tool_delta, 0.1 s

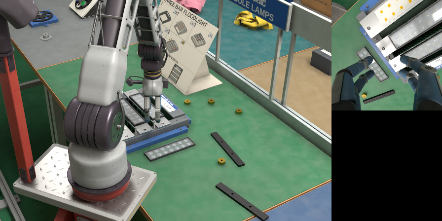R -43 1011 1481, 0 100 0, 3 0 100, 60, tips 19 -38 147, 18 38 147, -18 38 147, -18 -38 146. Base. Camera 1128, 0 56 83, 100 0 0

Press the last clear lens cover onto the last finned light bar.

R469470511501500462501t500500500i500500500m500500500r500500500
